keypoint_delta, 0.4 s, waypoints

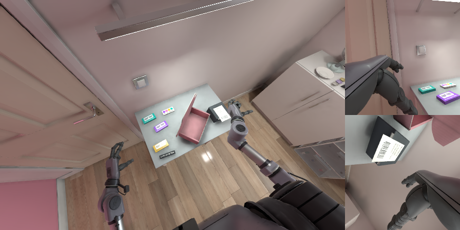R 435 634 362, 81 9 57, -57 31 76, 96, tips 15 -12 123, 26 105 124, 5 106 125, -11 40 67, -27 38 60. L -257 670 88, 29 62 73, 44 59 -67, 96, tips 15 12 123, 26 -105 124, 5 -106 125, -11 -40 66, -27 -38 60. Base. Camera 834, 0 90 43, 100 0 0

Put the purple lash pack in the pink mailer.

R500500500501499500501499501t500500500r500499501l500500500 L500500500t500500500i500500500m500500500r500500500l500500500 B489623488
